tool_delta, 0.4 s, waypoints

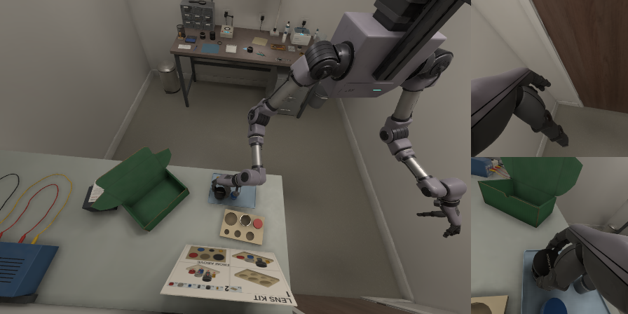R -19 884 307, -19 94 -29, -83 0 55, 56, tips 15 11 125, 24 81 126, 5 82 125, -11 40 62, -27 38 56. L 1034 829 152, -3 99 -16, -59 11 80, 96, tips 15 12 123, 26 -105 124, 5 -106 125, -16 -106 122, -40 -102 103. Base. Camera 938, 6 86 51, 100 -7 0

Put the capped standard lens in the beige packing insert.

R538461461500500501485t501515499i499493500m500491499r500501496l500501497 L501500500 B500500500
